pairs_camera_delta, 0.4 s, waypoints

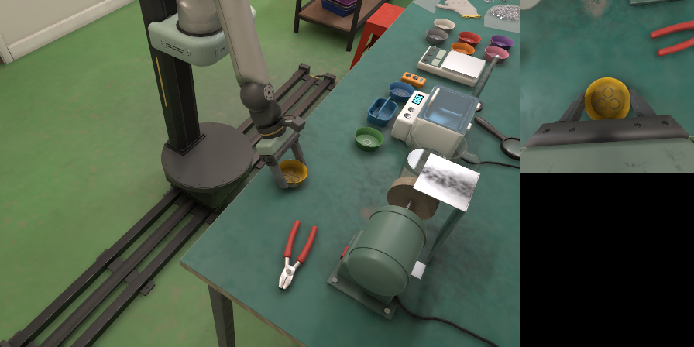R 81 -3 960, 40 79 47, -56 62 -56, 79. Camera 742, 3 -66 -75

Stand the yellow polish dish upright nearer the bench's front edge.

position x=+1 y=+0 z=-1 grip=+25
